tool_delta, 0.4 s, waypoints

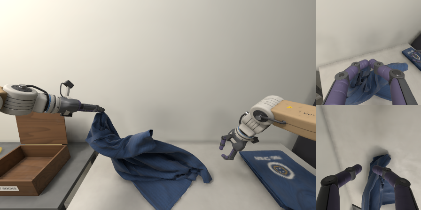R 308 441 497, -17 91 38, -7 37 -93, 21, tips 0 -21 145, 0 16 145. L -242 223 499, 56 44 70, 83 -30 -48, 0, tips 0 8 148, 0 -6 147. Base. Head 0 22. Camera 612, 0 37 93, 100 0 0

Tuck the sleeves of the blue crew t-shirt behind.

R500500498500500500525t500490501i500516502 L501500499500500500500t500465476i500545464
